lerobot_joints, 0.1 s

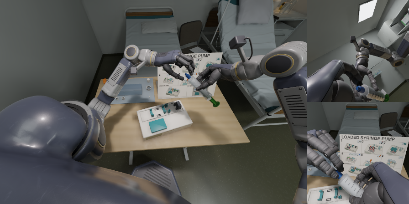R joints 28 75 -55 97 77 -85 55, 475 5 1169, -31 47 -82, 93 31 -18, 25, tips 16 26 124, 20 66 125, 4 65 125, -12 63 122, -28 62 109. L joints 48 51 -50 93 123 -69 -55, 465 66 1209, 7 -82 -57, -9 57 -82, 32, tips 15 -23 124, 24 -70 125, 6 -70 125, -10 -40 66, -21 -39 60. Torso joints 644. Base. Head 26 54. Camera 100 32 1495, 52 26 -81, 44 -90 0
{"right_j1.pos": 27.9, "right_j2.pos": 74.9, "right_j3.pos": -55.0, "right_j4.pos": 96.6, "right_j5.pos": 77.0, "right_j6.pos": -85.1, "right_j7.pos": 55.3, "right_grip.pos": 26, "right_thumb_x.pos": 15.6, "right_thumb_y.pos": 25.7, "right_thumb_z.pos": 124.1, "right_index_x.pos": 20.3, "right_index_y.pos": 65.8, "right_index_z.pos": 125.5, "right_middle_x.pos": 3.7, "right_middle_y.pos": 65.2, "right_middle_z.pos": 124.9, "right_ring_x.pos": -12.3, "right_ring_y.pos": 63.0, "right_ring_z.pos": 121.6, "right_little_x.pos": -27.6, "right_little_y.pos": 62.2, "right_little_z.pos": 109.3, "left_j1.pos": 47.7, "left_j2.pos": 50.7, "left_j3.pos": -50.0, "left_j4.pos": 93.3, "left_j5.pos": 123.2, "left_j6.pos": -69.2, "left_j7.pos": -54.6, "left_grip.pos": 34, "left_thumb_x.pos": 15.0, "left_thumb_y.pos": -23.0, "left_thumb_z.pos": 124.3, "left_index_x.pos": 23.6, "left_index_y.pos": -70.3, "left_index_z.pos": 125.2, "left_middle_x.pos": 6.3, "left_middle_y.pos": -70.2, "left_middle_z.pos": 125.3, "left_ring_x.pos": -9.7, "left_ring_y.pos": -40.3, "left_ring_z.pos": 65.9, "left_little_x.pos": -21.4, "left_little_y.pos": -39.1, "left_little_z.pos": 59.5, "t1.pos": 643.6, "forward.pos": 0.0, "left.pos": 0.0, "turn_left.pos": 0.0, "pan.pos": 26.2, "tilt.pos": 54.1}

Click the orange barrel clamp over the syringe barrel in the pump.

{"right_j1.pos": 27.9, "right_j2.pos": 74.9, "right_j3.pos": -55.1, "right_j4.pos": 96.7, "right_j5.pos": 77.0, "right_j6.pos": -85.1, "right_j7.pos": 55.3, "right_grip.pos": 11, "right_thumb_x.pos": 17.3, "right_thumb_y.pos": 52.9, "right_thumb_z.pos": 114.3, "right_index_x.pos": 20.2, "right_index_y.pos": 50.9, "right_index_z.pos": 121.0, "right_middle_x.pos": 4.4, "right_middle_y.pos": 57.5, "right_middle_z.pos": 122.2, "right_ring_x.pos": -12.5, "right_ring_y.pos": 58.4, "right_ring_z.pos": 119.8, "right_little_x.pos": -27.5, "right_little_y.pos": 62.2, "right_little_z.pos": 109.3, "left_j1.pos": 51.2, "left_j2.pos": 54.5, "left_j3.pos": -49.7, "left_j4.pos": 93.0, "left_j5.pos": 124.3, "left_j6.pos": -71.3, "left_j7.pos": -52.3, "left_grip.pos": 34, "left_thumb_x.pos": 14.9, "left_thumb_y.pos": -23.1, "left_thumb_z.pos": 124.3, "left_index_x.pos": 23.7, "left_index_y.pos": -70.5, "left_index_z.pos": 125.8, "left_middle_x.pos": 6.4, "left_middle_y.pos": -70.1, "left_middle_z.pos": 125.3, "left_ring_x.pos": -9.8, "left_ring_y.pos": -40.5, "left_ring_z.pos": 65.9, "left_little_x.pos": -21.1, "left_little_y.pos": -38.9, "left_little_z.pos": 59.3, "t1.pos": 644.0, "forward.pos": 0.0, "left.pos": -0.1, "turn_left.pos": 0.0, "pan.pos": 26.2, "tilt.pos": 54.1}
